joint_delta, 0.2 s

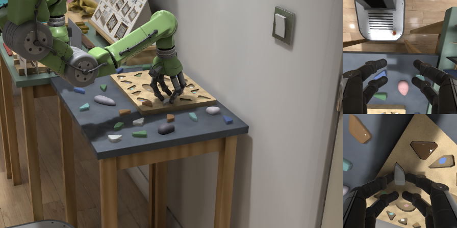R joints -13 -9 49 72 138 127 24, 511 -79 35, 14 10 -99, -58 82 0, 19, tips 18 -18 147, 18 17 146, -18 11 144, -18 -10 144. L joints -5 -65 50 129 62 -151 -23, 216 186 79, 1 0 -100, 0 100 0, 47, tips 18 32 147, 18 -31 147, -18 -31 147, -18 31 147. Torso joints 694. Base. Camera -179 -1640 757, 37 83 -42, 92 -40 2

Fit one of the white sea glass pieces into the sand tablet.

R503484521506486525475524t500488500i500513500m500515502r500485502 L500500500501500500500501i500500500m500500500r500500500 B500500500
